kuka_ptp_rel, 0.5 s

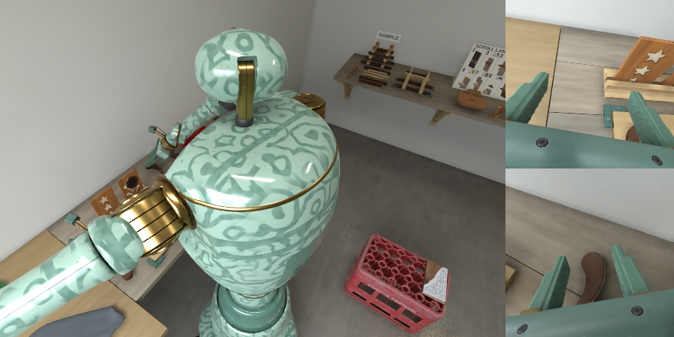R joints 85 5 -136 52 26 6 -99, 642 -6 846, 49 56 -67, 75 -66 -1, 49. L joints 47 79 -90 137 5 -74 -59, 398 330 930, 82 7 -57, 8 -100 -1, 90. Torso joints 370. Base. Camera -262 324 1667, 47 -53 -71, -73 -69 3

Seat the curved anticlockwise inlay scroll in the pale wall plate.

R: PTP_REL {A1 -4.45, A2 -4.04, A3 -1.95, A4 -9.87, A5 -1.52, A6 5.14, A7 -0.03}
L: PTP_REL {A1 0.01, A2 0.02, A3 0.00, A4 -0.07, A5 -0.04, A6 0.13, A7 -0.01}
